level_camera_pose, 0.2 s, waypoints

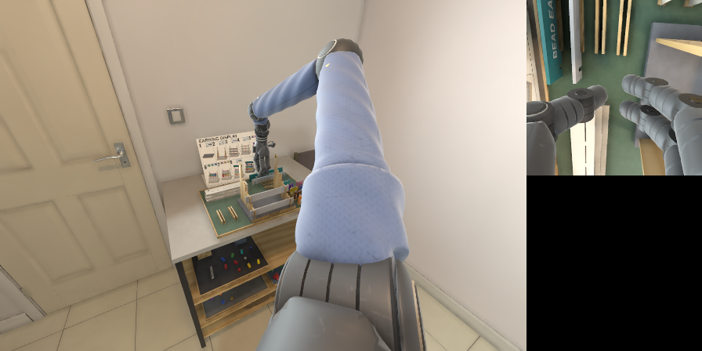R -15 518 1000, -3 100 6, 46 7 -88, 14, tips 0 -19 176, 15 17 178, -15 17 178. Base. Head -62 28. Camera 654, 0 48 88, 100 0 0
R496629500497600506546507412014t500500500i500500500m500500500 B500500500 E500500

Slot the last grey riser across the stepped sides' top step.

R499634512494599511546513412014t500501500i500499500
